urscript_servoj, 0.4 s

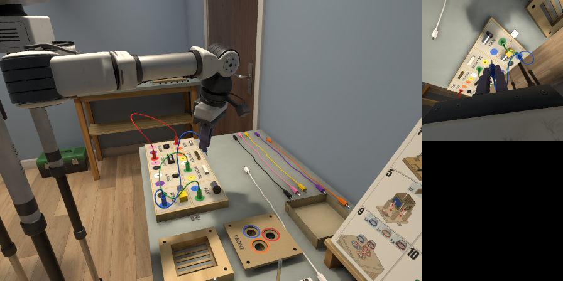R joints 86 101 -89 103 -68 96 56, 612 -248 977, -18 14 -97, -63 -78 1, 12. Torso joints 644. Base. Camera 455 -869 1285, 25 87 -43, 96 -28 -3
servoj([1.5081, 1.7671, -1.5474, 1.8021, -1.1899, 1.6815, 0.9811])
rq_move(227)
set_torso([0.644])
set_base([0.000, 0.000, 0.0000])

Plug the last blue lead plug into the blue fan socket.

servoj([1.4069, 1.7437, -1.7249, 1.6689, -1.0517, 1.7684, 0.8075])
rq_move(255)
